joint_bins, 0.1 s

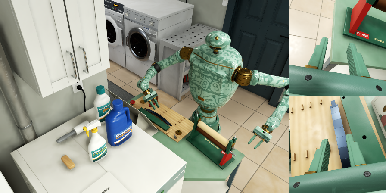R joints 33 50 -32 97 -107 85 -91, 458 -207 893, 4 75 -66, 100 -5 0, 30. L joints 96 127 -129 119 -16 10 -98, 302 505 907, 83 -15 -54, -9 -99 12, 35. Torso joints 328. Base. Camera 1536 718 2098, -57 -55 -61, -70 71 1

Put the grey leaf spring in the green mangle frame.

129 126 126 125 128 128 125 69 126 133 122 134 132 108 133 82 128 128 128 128
